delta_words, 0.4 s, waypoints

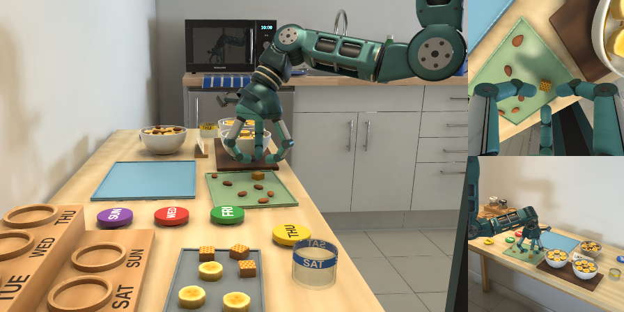R 51 247 862, 0 100 0, 90 0 44, 34, tips 0 -25 136, 22 13 137, -22 13 136. Base. Camera 1109, 0 26 96, 100 0 0

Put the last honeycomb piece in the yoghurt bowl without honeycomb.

R down 25 tipaway 0 close 4t500503500i498499499m502499500 B500500500
